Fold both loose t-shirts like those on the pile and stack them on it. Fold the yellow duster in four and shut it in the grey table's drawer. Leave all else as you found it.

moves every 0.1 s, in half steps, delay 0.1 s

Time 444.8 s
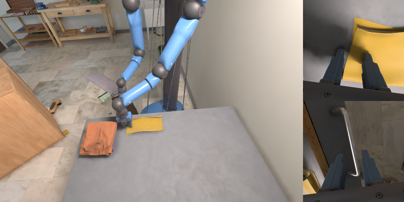C548 R432720423503582442496558582031e464649526 L445710383507600499600493505034e504629428

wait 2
L500502500
L500506500
L500506500
L500506500
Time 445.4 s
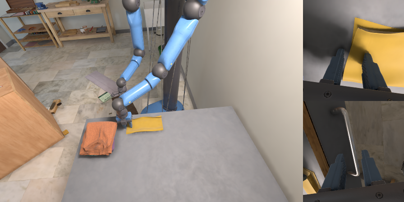C548 R432719423503582442496558582031e464649526 L445710383507600499600493505034e504629428

hold
hold
hold
L500506500500498497496
L503506500
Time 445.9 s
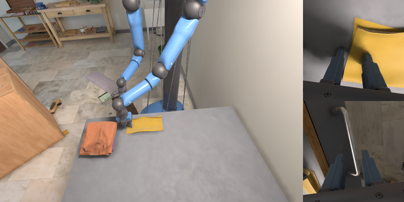C548 R432719423503582442496558582031e464649526 L445710383507600499600493505034e503628427

L504506499499500499491
L506506500
L508504500501500499491
L510506502
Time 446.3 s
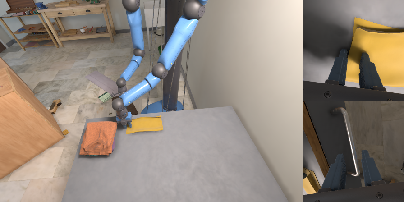C548 R432720423503582442496558582031e464649526 L445710383507600499600493505020e504629428

L511506501499500499492
L511506501
L508506500499500499497
L507506502
